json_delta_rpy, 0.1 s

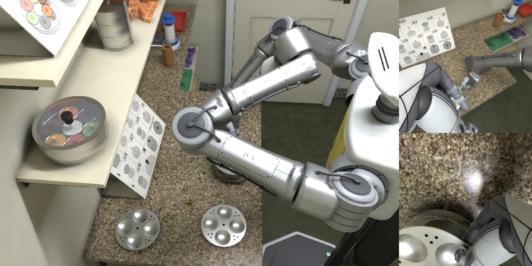R 499 -210 935, -52 81 -28, 17 -23 -96, 0, tips 17 40 133, 18 59 135, 7 48 67, -11 46 60. L 342 -195 1389, -37 -51 -78, -88 -7 47, 13, tips 15 -30 134, 16 -71 136, 7 -47 80, -11 -44 71. Base. Camera 221 687 2141, 28 -57 -77, -92 -40 -4

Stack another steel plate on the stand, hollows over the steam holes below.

{"right": {"grip": 0.04, "index": {"index_x": 0.1, "index_y": 2.1, "index_z": 0.7}, "middle": {"middle_x": 0.0, "middle_y": 0.0, "middle_z": 2.0}, "ring": {"ring_x": 0.0, "ring_y": -1.0, "ring_z": 3.0}}, "left": {"grip": 0.13}}
